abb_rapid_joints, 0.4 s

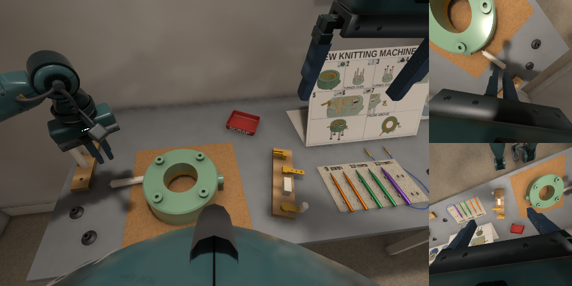R joints 124 49 -90 117 -57 103 -108, 338 -179 394, 0 0 -100, 0 100 0, 110. L joints 64 58 -65 115 -100 99 88, 406 258 163, -2 0 -100, -57 82 1, 11. Torso joints 410. Base. Head 0 49. Camera 107 0 552, 66 0 -75, 0 -100 0
T_ROB_R: MoveAbsJ [124.4,48.9,-89.6,116.8,-57.4,102.6,-108.3], vmax, fine, tool0;
T_ROB_R: g_MoveTo 110.0;
T_ROB_L: MoveAbsJ [64.2,58.2,-64.6,114.8,-100.2,99.0,87.6], vmax, fine, tool0;
T_ROB_L: g_MoveTo 11.3;
Set_torso [410.1];
Set_base [0.0,0.0,0.0];
Set_head [-0.1,48.9];

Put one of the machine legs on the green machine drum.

T_ROB_L: MoveAbsJ [57.9,56.1,-64.9,110.2,-106.7,94.6,123.6], vmax, fine, tool0;
T_ROB_L: g_MoveTo 38.1;
Set_base [0.0,-0.1,0.0];
